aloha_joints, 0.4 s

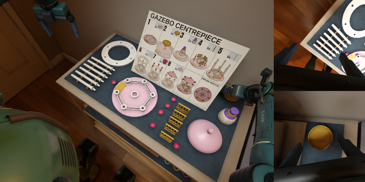R joints 79 40 -88 44 -81 49 -20, 699 -375 79, 51 18 -84, 33 -94 0, 92. L joints 100 68 -86 101 -83 102 -116, 438 358 229, 0 -1 -100, 50 -87 1, 110. Torso joints 372. Base. Camera 168 -213 647, 43 30 -85, 57 -82 0
[1.742, 1.181, -1.499, 1.763, -1.453, 1.777, -2.024, 1.00, 1.387, 0.702, -1.537, 0.771, -1.412, 0.862, -0.354, 0.84, 0.372, 0.000, 0.000, 0.000]

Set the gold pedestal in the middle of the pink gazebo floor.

[1.741, 1.185, -1.498, 1.752, -1.460, 1.778, -2.032, 1.00, 1.355, 0.664, -1.546, 0.733, -1.440, 0.775, -0.281, 0.84, 0.372, 0.000, 0.000, 0.000]
